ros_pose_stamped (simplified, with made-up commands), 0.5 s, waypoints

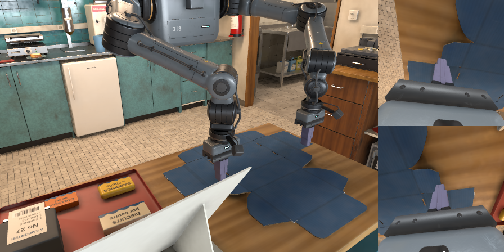R 539 -198 58, 0 0 -100, 1 -100 0, 0. L 537 189 58, 0 0 -100, 0 -100 0, 0. Base. Camera 1086 -636 537, -78 47 -41, 53 85 -2
right_pose: {position: {x: 0.5388, y: -0.1978, z: 0.0582}, orientation: {x: -1.000, y: -0.003, z: 0.001, w: 0.002}}
right_gripper: {position: 0.0000}
left_pose: {position: {x: 0.5373, y: 0.1889, z: 0.0580}, orientation: {x: -1.000, y: 0.001, z: 0.002, w: 0.002}}
left_gripper: {position: 0.0000}
base: {forward: 0.0000, left: 0.0000, turn_left: 0.000}

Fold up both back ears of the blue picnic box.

right_pose: {position: {x: 0.5389, y: -0.2164, z: 0.0171}, orientation: {x: -0.992, y: -0.004, z: 0.000, w: 0.129}}
left_pose: {position: {x: 0.5366, y: 0.2074, z: 0.0166}, orientation: {x: -0.992, y: 0.001, z: 0.002, w: -0.129}}
left_gripper: {position: 0.0013}
base: {forward: 0.0000, left: 0.0004, turn_left: 0.000}
